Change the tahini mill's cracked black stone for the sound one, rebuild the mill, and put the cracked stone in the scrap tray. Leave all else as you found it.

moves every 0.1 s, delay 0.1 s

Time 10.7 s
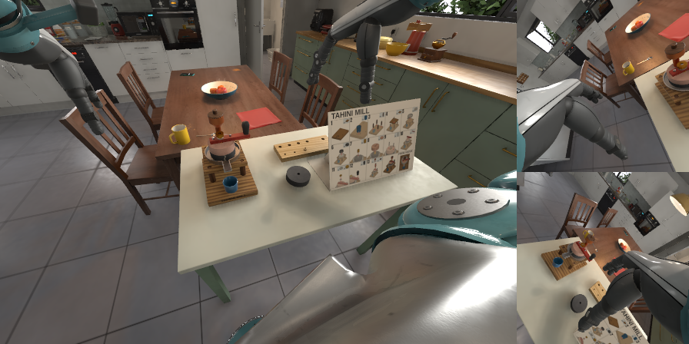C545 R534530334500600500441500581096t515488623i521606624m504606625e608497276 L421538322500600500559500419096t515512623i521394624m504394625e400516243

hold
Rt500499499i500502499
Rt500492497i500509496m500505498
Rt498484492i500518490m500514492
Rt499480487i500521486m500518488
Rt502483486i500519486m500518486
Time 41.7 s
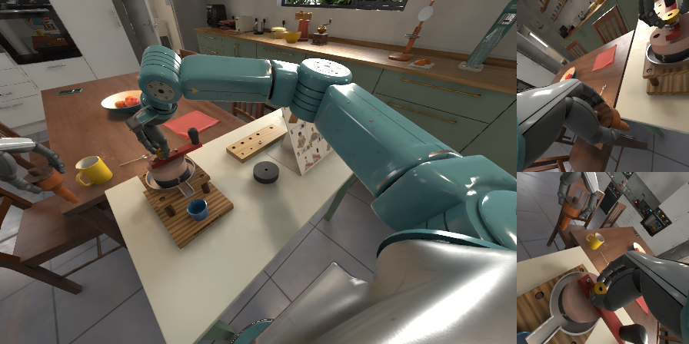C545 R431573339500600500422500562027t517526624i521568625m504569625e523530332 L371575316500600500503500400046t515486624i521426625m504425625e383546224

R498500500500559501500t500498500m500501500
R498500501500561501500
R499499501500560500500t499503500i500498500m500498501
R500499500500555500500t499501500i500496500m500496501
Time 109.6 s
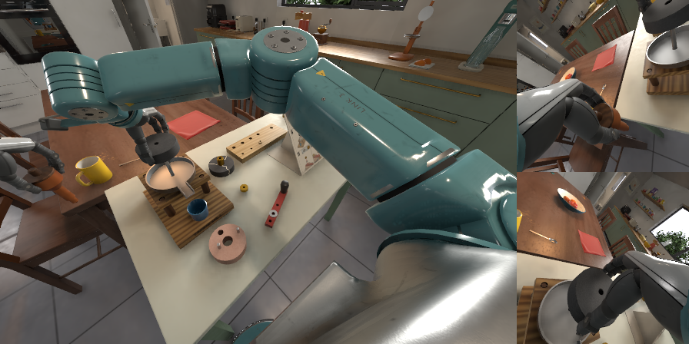C545 R430568341500599513490488599093t515483621i521591626m504591626e506521321 L372575316500600500503500400046t515486624i521426625m504425625e384546224

R500504500
R500504500
R501504499
R501504499
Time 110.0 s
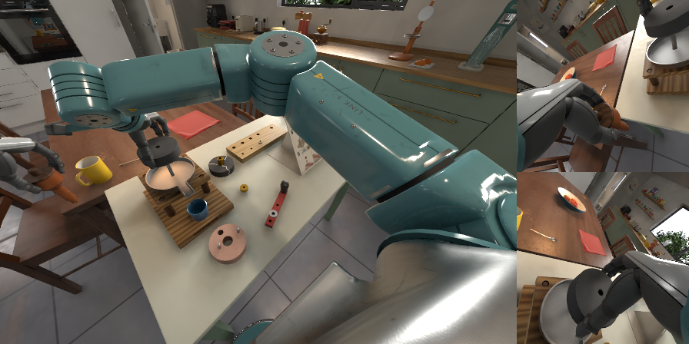C545 R430571341500599513490487599094t515481620i521590626m504590626e505522321 L372575316500600500503500400046t515486624i521426625m504425625e384546224

R500504500
R500503500
R500502499
hold
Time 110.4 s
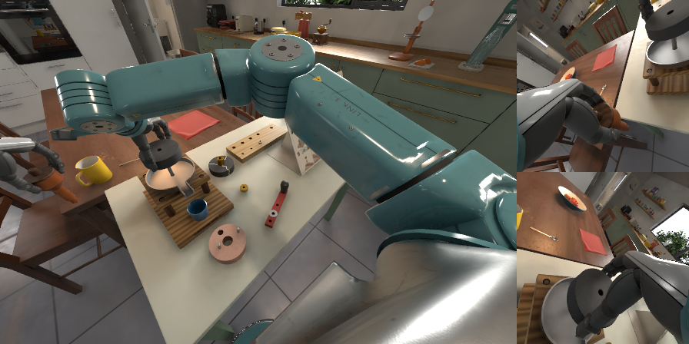C545 R430573341500599513490488599094t515481620i521590626m504590626e505523321 L372575316500600500503500400046t515486624i521426625m504425625e384546224

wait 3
R500497499
hold
hold
R500510499
R500523499
R500533499
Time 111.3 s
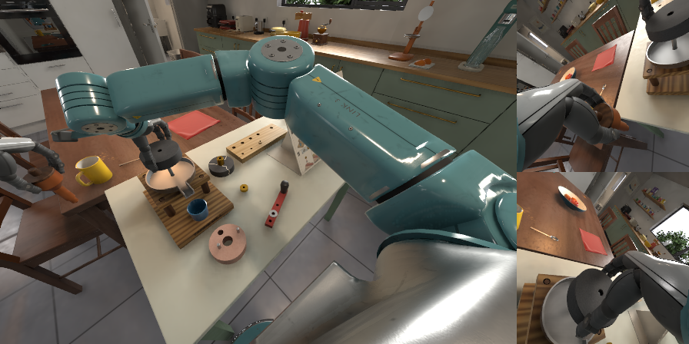C545 R430576341500599513490487599094t515481620i521590626m504590627e505525322 L371575316500600500503500400046t515486624i521426625m504425625e383546224

R500532499t499519504i499470497m500485498
R500526499
R500517499
R500508499
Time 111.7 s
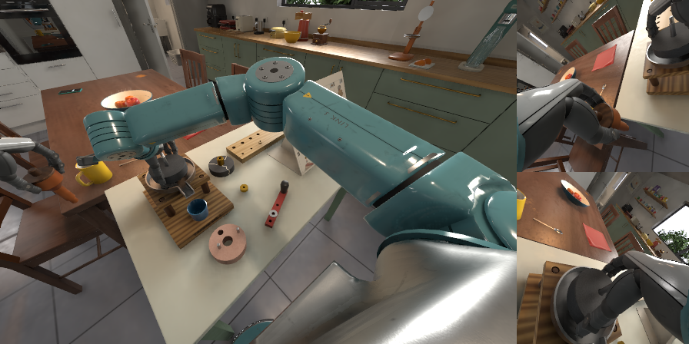C545 R430589341500599513490488599093t516482621i521590626m504590626e504531322 L372575316500600500503500400046t515486624i521426625m504425625e383546224

hold
hold
hold
hold
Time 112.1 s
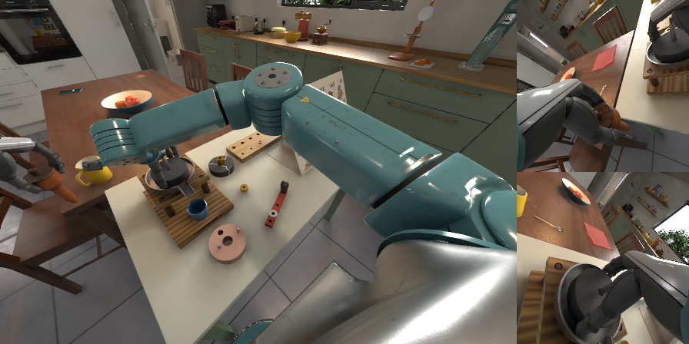C545 R430590340500599512490488599093t516482621i521590626m504590626e504532322 L372575316500600500503500400046t515486624i521426625m504425625e383546224

R500501500t501510503i500484500m500492500
R500502500t500499500i500499500m500499500
R500501500t500499499i500501500m500501500
R500500499t499499499i500501500m500501500
R500499499t500498499i500501501m500502500
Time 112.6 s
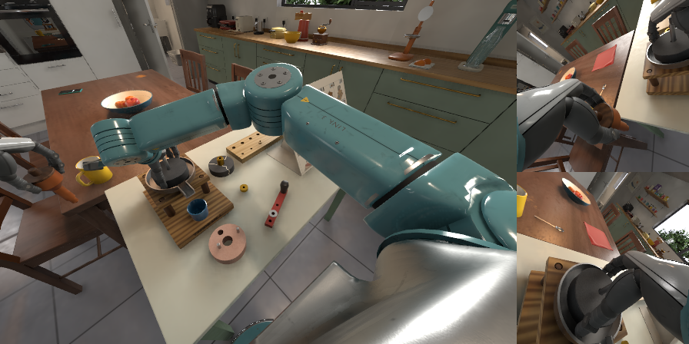C545 R430591341500599512490488599096t516480620i521593626m504592627e504532322 L371575316500600500503500400046t515486624i521426625m504425625e383546224

R500496499t500497498i500502500m500502500
R500486499t500493495i500513498m500514499
R500474500t499496497i500502499m500500499
R501462501500496500500t499500500i500493500m500491499
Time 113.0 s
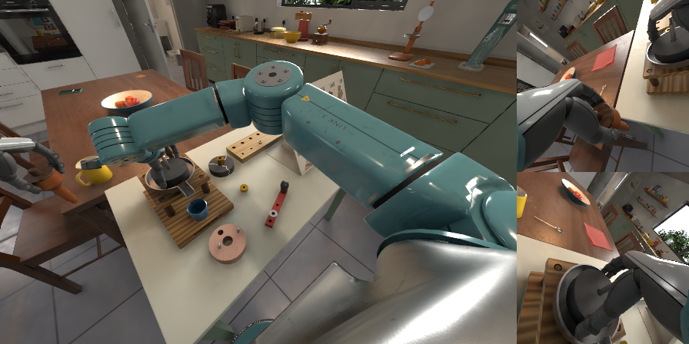C545 R430585340500599512490488599096t516476617i521602625m504601626e504529322 L372575316500600500503500400046t515486624i521426625m504425625e383546224

R504458504499492500500t499496497i500487500m500491499
R514471514498488499500t500495496i500489499m500491499
R524491526497485499500t500493495i500490499m500490499
R527510531497483499500t500496497i500488500m500488500
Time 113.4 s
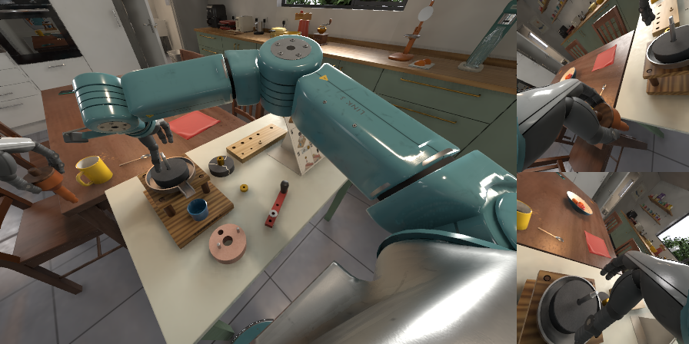C545 R434573345499599511477489597096t515472614i521587625m504589625e515523327 L372575316500600500503500400046t515486624i521426625m504425625e384546225

R526521530497482499500t500497498i500488500m500488500
R525528527498482499500t500505503i500496500m500499500
R524531527498482499500t500521509i499488498m500496498
R524532527497482499500t500504502i500498500m500497500
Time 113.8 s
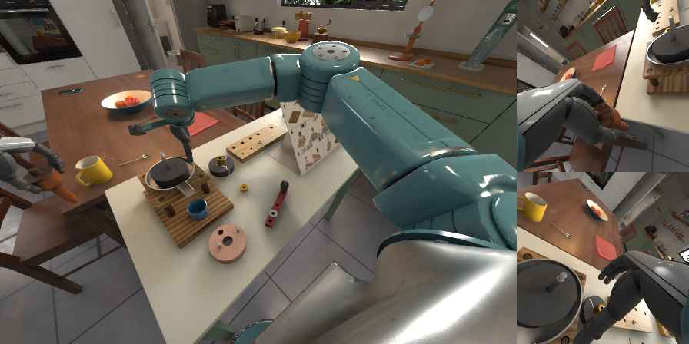C545 R445582357499600507452493588090t515472614i521576625m504578625e533529334 L372575316500600500503500400046t515486624i521426625m504425625e383546224

R524532527497482499500t500503502
R524532526497483499500t500503503
R522531525498484499500t500507505
R518525521498486499500t500508504
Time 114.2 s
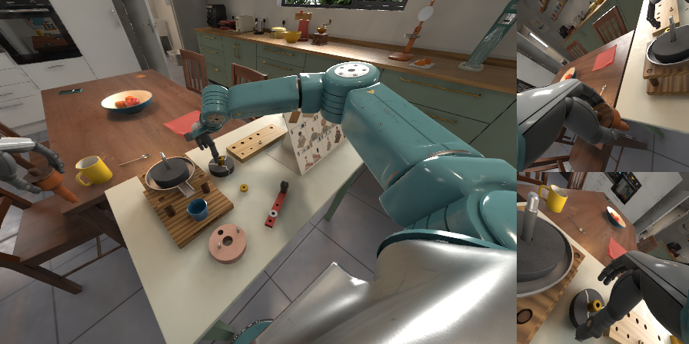C545 R455596368499600502431498573078t515481620i521573625m504575625e544537336 L372575316500600500503500400046t515486624i521426625m504425625e383546224

R514518516499489500500t500508503
R507509508t500511502
Rt500510502
Rt500509501
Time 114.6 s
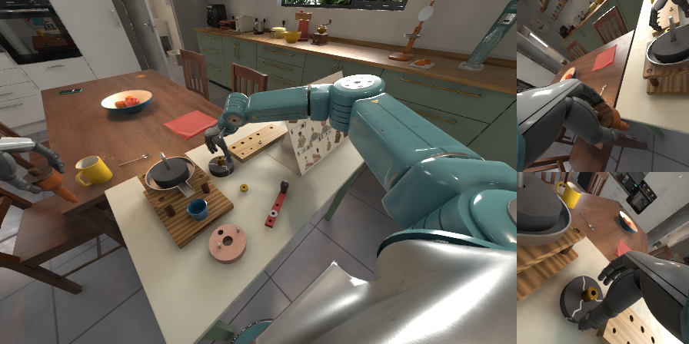C545 R459603373499600501423499563065t515494624i521574625m504574625e547540336 L371575316500600500503500400046t515486624i521426625m504425625e383546224

Rt500510500
R500500500t500513500
Rt500513500
Rt500514500
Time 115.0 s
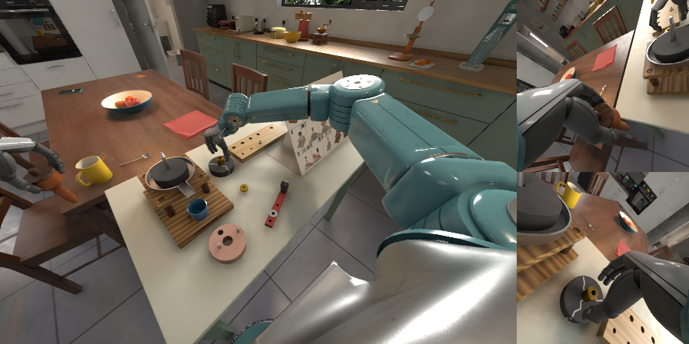C545 R459603373499600501423499563053t515505624i521574625m504574625e547540336 L371575316500600500503500400046t515486624i521426625m504425625e383546224

Rt500505500i500499500m500499500
Rt501518498i500488498m500493499
Rt500502500i500500501m500499500
Rt499501500i500502500
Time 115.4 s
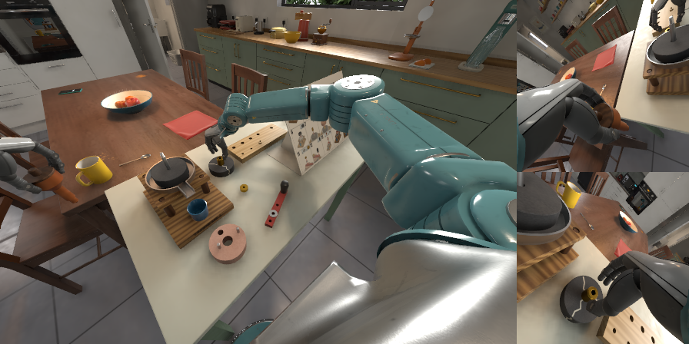C545 R459603373499600501423499564035t516520624i521568624m504571625e547540336 L372575316500600500503500400046t515486624i521426625m504425625e383546224

R499507500499499499500t499498501i500507501m500504501
R499515500t499501500i500497500m500498500
R499519500t500508500i500490500m500491500
R500517500t500513500i500488500m500488500
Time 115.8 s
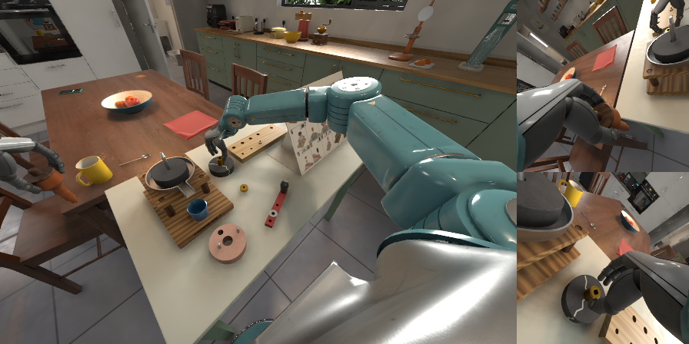C545 R459607373500600500422500563037t515519624i521571625m504572625e545542336 L372575316500600500503500400046t515486624i521426625m504425625e383546224

R500510499t500512500i500495500m500493500
R500504499t500506500i500498500m500495500
Rt500501499i500497499m500499499
Rt501507498i499493498m500497499
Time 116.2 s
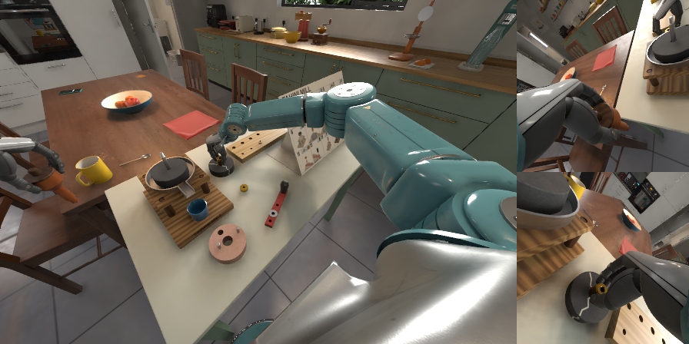C545 R459610373500600500422500563021t515527625i521563625m504564626e545543336 L372575316500600500503500400046t515486624i521426625m504425625e383546224

Rt501513496i499490497m500495498
Rt501514496
Rt501513497m500494498
Rt500510497i500493498m500495498
R500499500
R499489499
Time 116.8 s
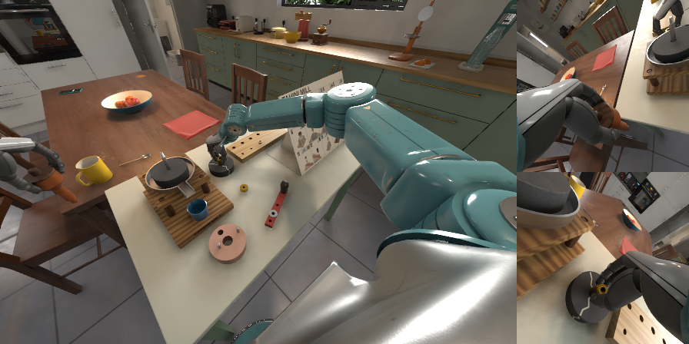C545 R459610373500600500422500563019t515528624i521561625m503563625e545543336 L372575316500600500503500400046t515486624i521426625m504425625e383546224

R497477497t500510498
R491465490t501511497
R484459481
R480457476t501513497i499493498e488476499
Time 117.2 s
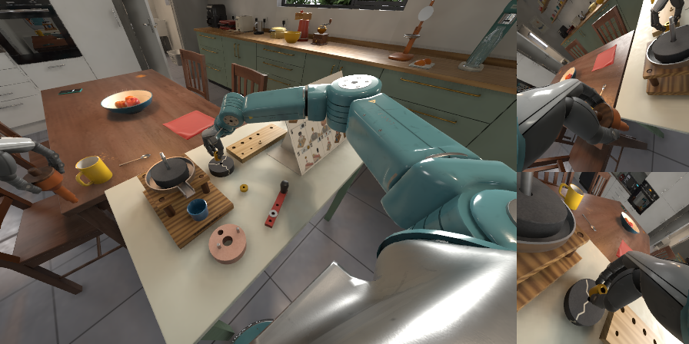C545 R455597369500600500422500563019t515528624i521560625m503563625e544537336 L371575316500600500503500400046t515486624i521426625m504425625e383546224

R479457475t501514496i499492497m501494498
R479457475t501515496i499491497
R479457475499500500500
R480458475
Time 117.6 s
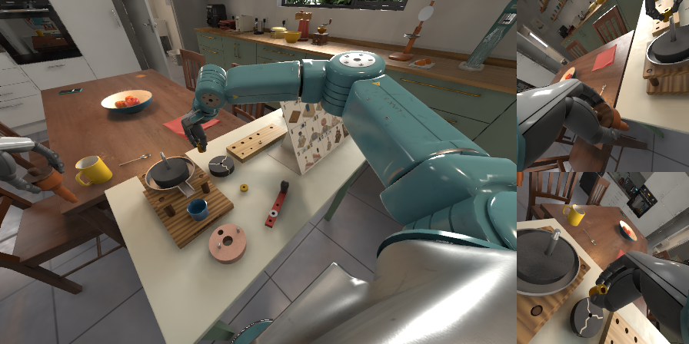C545 R447579358500600500422500563018t515528624i521560625m504563625e538527335 L372575316500600500503500400046t515486624i521426625m504425625e383546224

R480459475
R478460474
R477463472
R475476470
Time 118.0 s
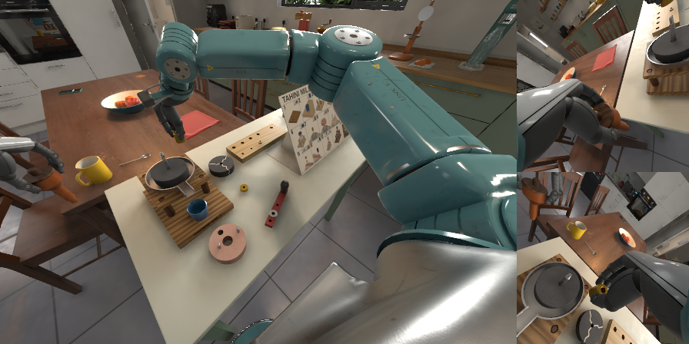C545 R436561345500600499422500563018t515528624i521560625m504563625e530519331 L372575316500600500503500400046t515486624i521426625m504425625e383546224

R475491469
R482506478
R492513490
R499512498
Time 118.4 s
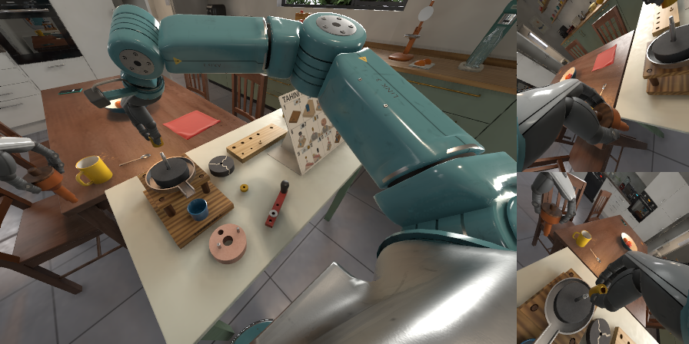C545 R430563338500600499422501563018t515528624i521560625m504563625e523518329 L372575316500600500503500400046t515486624i521426625m504425625e384546224

hold
R500500500
hold
hold
hold
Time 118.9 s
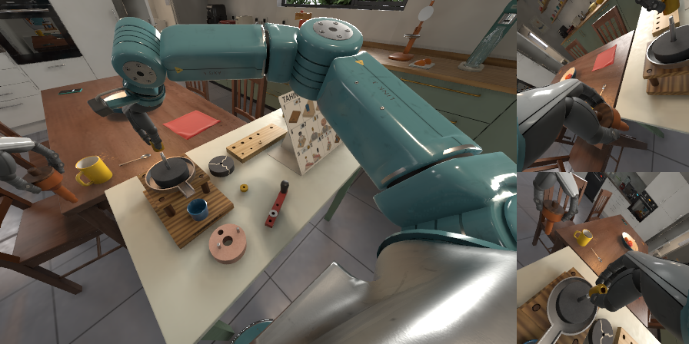C545 R430564337500600499422501563018t515528624i521560625m504563625e523519329 L372575316500600500503500400046t515486624i521426625m504425625e383546224

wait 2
R500502500501500500500
R499504500501500499500
R499505499501500499500
R499505499501500499500
R499506499501500499500
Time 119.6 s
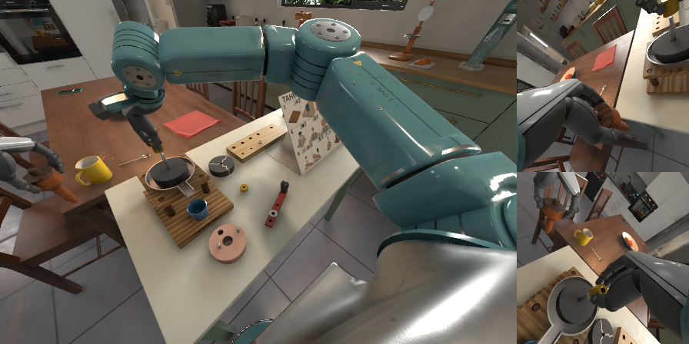C545 R430566337501600501422500563018t515528624i521560625m504563625e522519329 L372575316500600500503500400046t515486624i521426625m504425625e383546224

R499506500e499499499
R500506500
R500505500
R500506500
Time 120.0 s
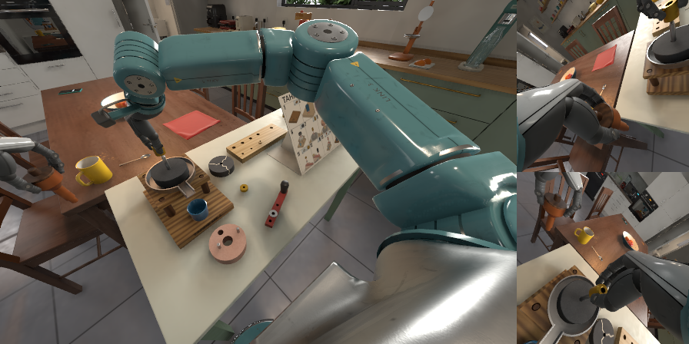C545 R430569337502600501422501563018t515528624i521560625m504563625e521519329 L371575316500600500503500400046t515486624i521426625m504425625e383546224

R500506500
R500505500
R500505500
R500505500 Li500517496m500509498
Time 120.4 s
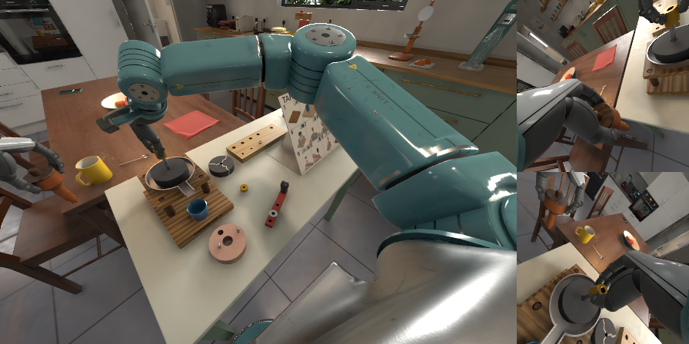C545 R430571337502600501422501563018t515528624i521560625m504563625e521521329 L372575316500600500503500400046t515486624i521426625m504425625e383546224

R500504500
hold
hold
R500501499
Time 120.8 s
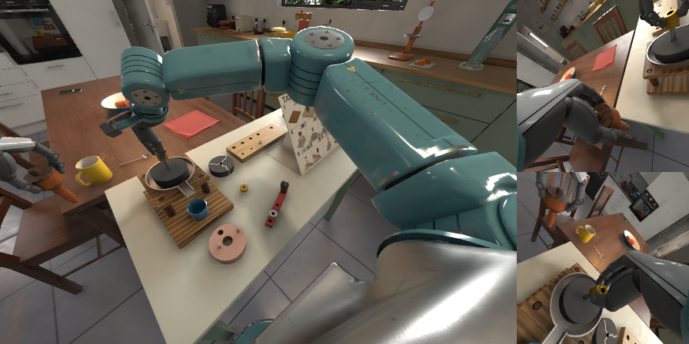C545 R430573338502600501422501563018t515528624i521560625m504563625e521521329 L372575316500600500503500400046t515486624i522426625m504424625e383546224

R500507500
R500515500
R500519500
R500519500
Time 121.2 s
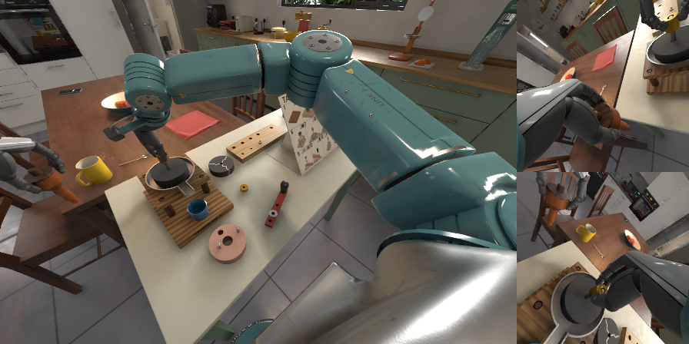C545 R430577338502600501422501563018t515528624i521560625m504563625e521524330 L372575316500600500503500400046t515486624i522426625m504424625e383546224

R500515500
R501512500t501511497i500494498m500495498
Rt500504499i500498499m500498499
R500502500t500499500i500501500m500501500
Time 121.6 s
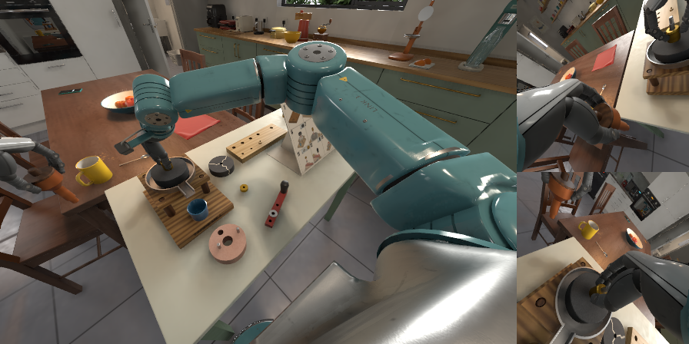C545 R430583338502600501422501563019t515528624i521560625m504563625e521526330 L372575316500600500503500400046t515486624i522426625m504424625e383546224

Rt500499500m500502500
Rt500498500i500502500m500502500 Lt503472495
R500500500t500498500i500503500m500503500
Rt500495500i500508500m500506500
Rt500493500i500510500m500508500
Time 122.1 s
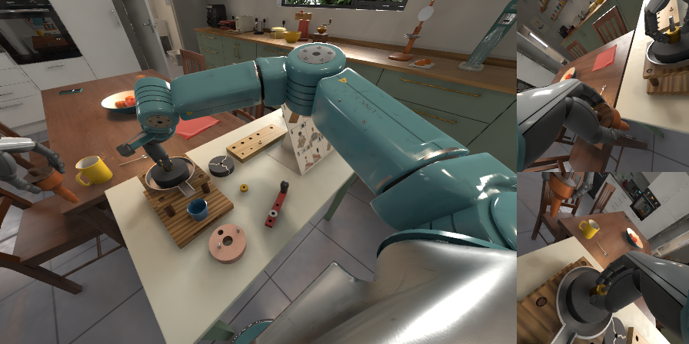C545 R430583338502600501422501563025t515525624i521563625m504566625e521526330 L372575316500600500503500400046t515486625i522426625m504425625e383546224

Rt501495500i500509500
hold
hold
hold
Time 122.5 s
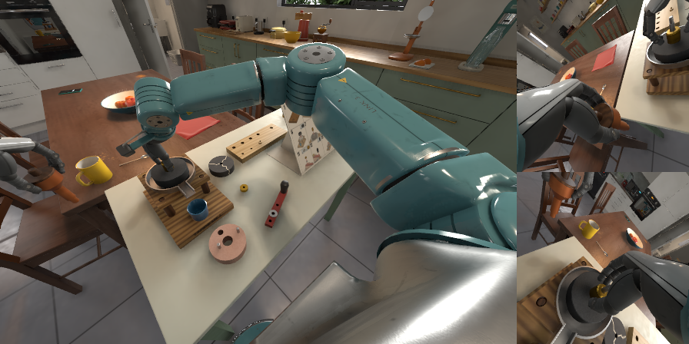C545 R430583338502600501422501563039t515520624i521573625m504573625e521526330 L372575316500600500503500400046t515486625i522426625m504425625e383546224

hold
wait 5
R500486500
R501471499501501500500t500497500i500503500m500504500
R506457495501505500500t500492500i500509500m500509500
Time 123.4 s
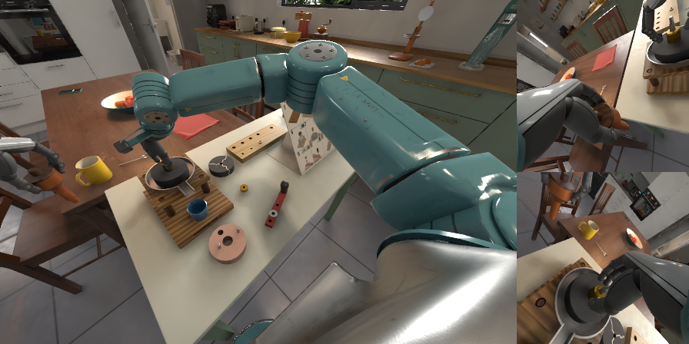C545 R430575337502600502423500564042t515518624i521575625m504575625e521523330 L372575316500600500503500400046t515486625i522426625m504425625e383546224

R511451491501509500500t500486500i500514500m500514500
R514447488501511501500t500483500i500517500m500517500
R516447486501512501500t500481500i500518500m500518500
R516447486501513500500t500482499i500517500m500518500e505467487
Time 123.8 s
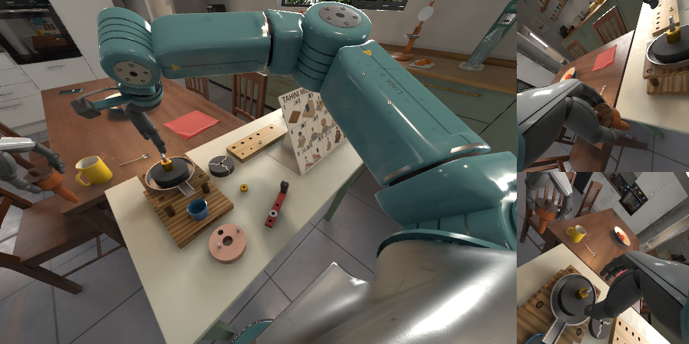C545 R435556333501600503433498574076t515501624i521593625m504593626e524511327 L372575316500600500503500400046t515486625i522426625m504425625e383546224

R516448487501513500500t500482496i500517496m501518497e502466484
R515448486501513500500t500483493i500516493m501518494
R516448485501513500500t501483491i500517490m500517491
R519450484501513500500t500488493i500516490m500511493
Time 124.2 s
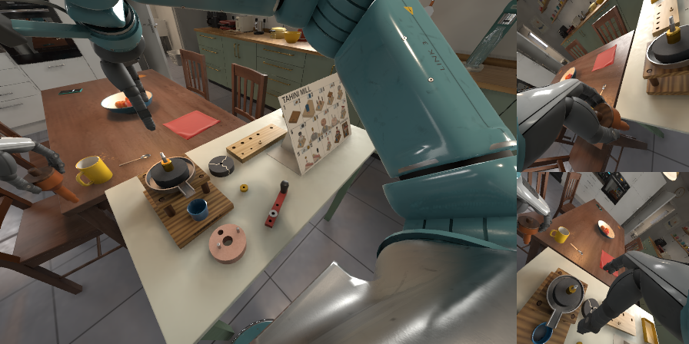C545 R442534327501600504449497586096t515480619i521611622m504615620e525498320 L371575316500600500503500400046t515486625i522426625m504425625e383546224

R523455481501514500500i500511492
R531471474501514500500
R536489468501514500500i500500499e517481488
R535513471502515500500e518483489
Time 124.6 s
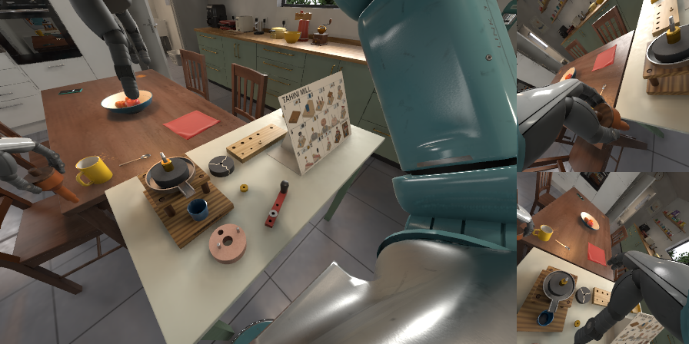C545 R456521315501600506470494595096t515473614i521621615m504621616e530488314 L372575316500600500502500400046t515486625i522426625m504425625e383546224

R529533476501515500500e511489493
R520547483501514500500e500499500
R513553489501513500500e490507504
R510556492500513500500e484510504
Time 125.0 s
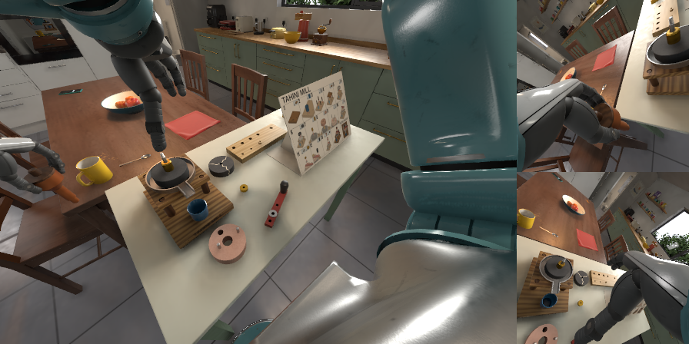C545 R464538309502600508487492599096t515473614i521621615m504621616e531487313 L371575316500600500503500400046t515486625i522426625m504425625e383546225

R510555492500513500500 Lt504472494
R510555491501513500500
R510555491501513501500e474510498
R510555491501513501500e472512497
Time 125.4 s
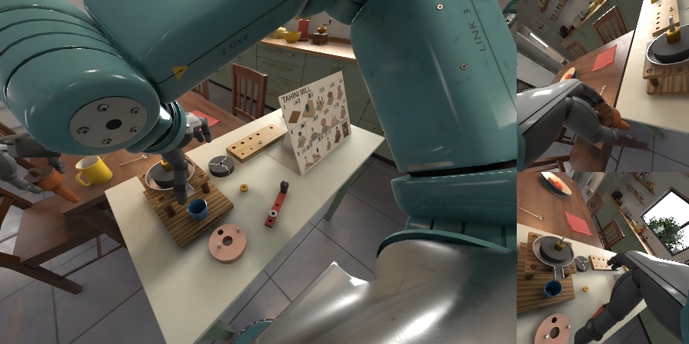C545 R468562305503600509506491599096t515473614i521621615m504621616e522492314 L371575316500600500503500400046t517486625i522426625m504425625e383546224

R511554491501513501500e470518499
R510554491501513500500e468523500
R510554491501513500500 Lt501472494i498517496
R510554491501513501500
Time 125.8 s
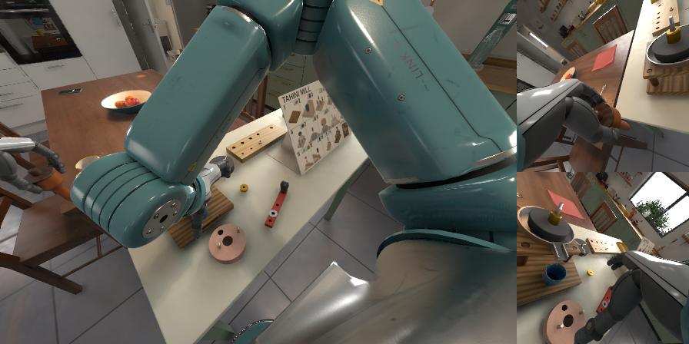C545 R473585302504599510525489596096t515473614i521621615m504621616e508501313 L372575316500600500503500400046t517486625i521426625m504425625e383546224

R510552492501512501500
R508543493501510501500
R506532495501508501500e488535506
R503517497e496525508
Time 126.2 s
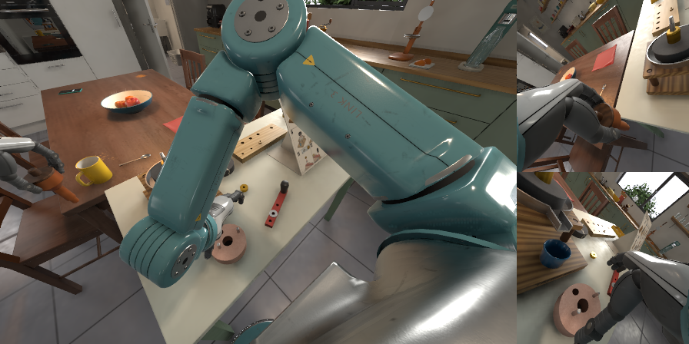C545 R477605299505599511540488591096t515473614i521621615m504621616e499516314 L371575316500600500503500400046t517486625i520426625m504425625e384546225

R502506499
R500500500 Lt500472494
hold
hold
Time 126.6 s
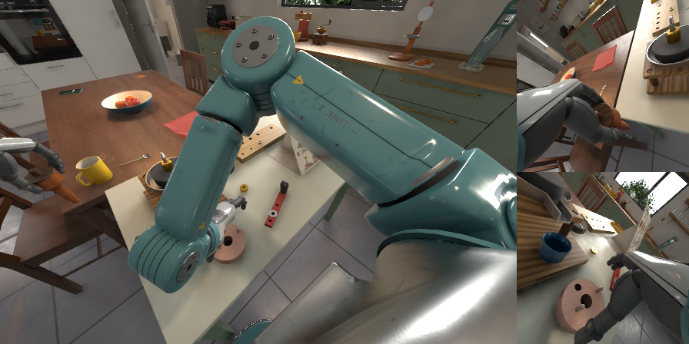C545 R477605299504599511541488591096t515473614i521621615m504621616e499519315 L371575316500600500503500400046t516486625i520426625m504425625e383546225

hold
R500508501499501500500
R500516501499502499500
R500520500e497522505
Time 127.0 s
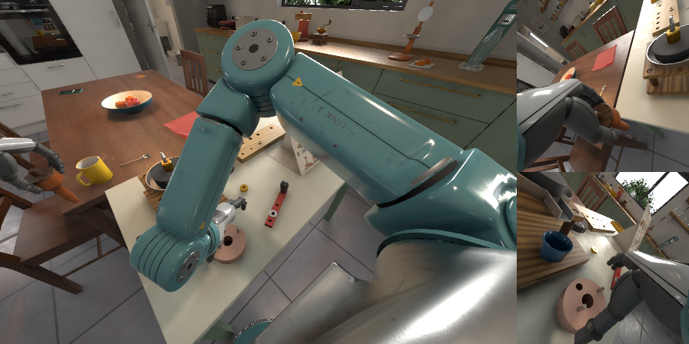C545 R477609299505599510542489590096t515473614i521621615m504621616e498521315 L371575316500600500503500400046t516486625i520426625m504425625e383546225

R500520500e499526507
R500519500e499522505
R500516500
R500510500
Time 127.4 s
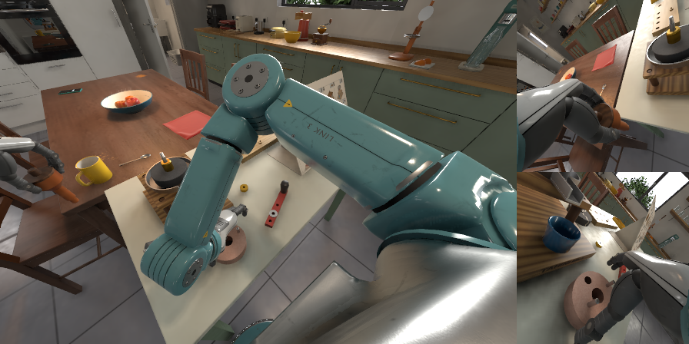C545 R477616299505599510542488590096t515473614i521621615m504621616e497530316 L372575316500600500503500400046t516486625i520426625m504425625e383546224

hold
R500500500
Rt500502502i500496503m500498502
Rt500508505i500491506m500492506 Lt500472494i500517496
Rt500512507i500487508m500488508
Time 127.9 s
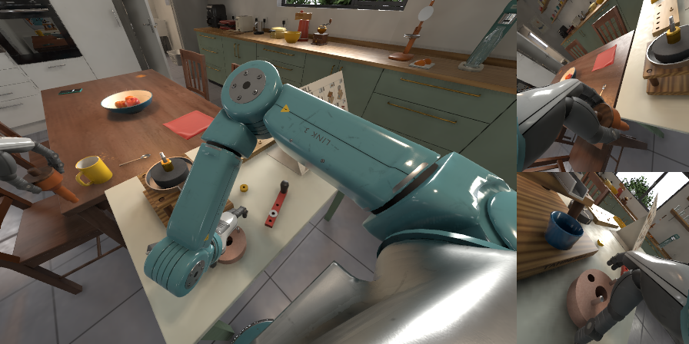C545 R477617299505599510542488590096t515475616i521617618m504618618e497530316 L372575316500600500503500400046t516486625i520426625m504425625e383546224

Ri500486507m500487507
Rt500499499i500486505m500487504
Rt500494496i500488503m500487502
Ri500492501m500489500
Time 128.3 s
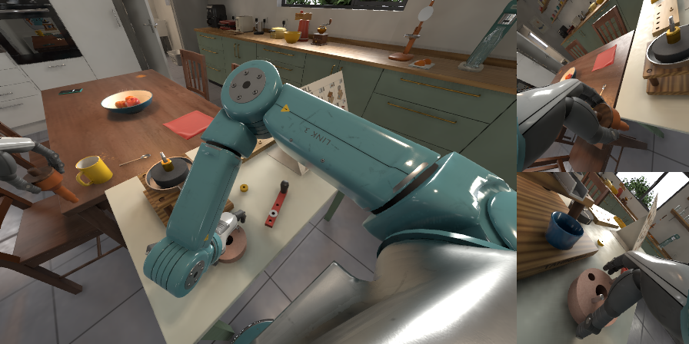C545 R477617299505599510542489590096t515478618i521600625m504602625e497530316 L372575316500600500503500400046t514486625i521426625m504424625e383546224

Ri500490500m500488500
Ri500489500m500488500
Rt500498498i500489500m500488500
Rt500500499i500499500m500499500
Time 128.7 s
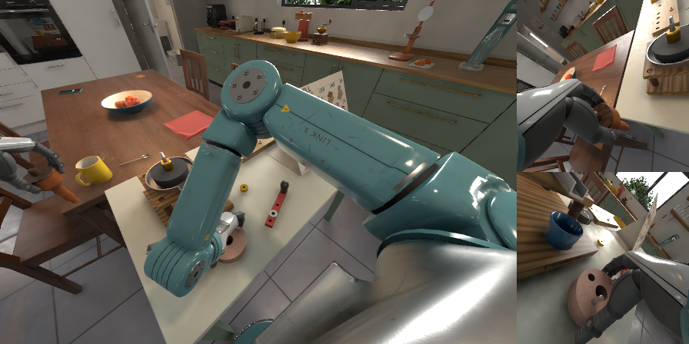C545 R477617299505599510542488590096t515473615i521590625m504591625e497530316 L372575316500600500503500400046t514486625i521426625m504424625e383546224

Rt500513506i500492501m500498500
Rt501529511i499483500m500494499
Rt502535511i499476498m500488498
Ri499475498m500487498
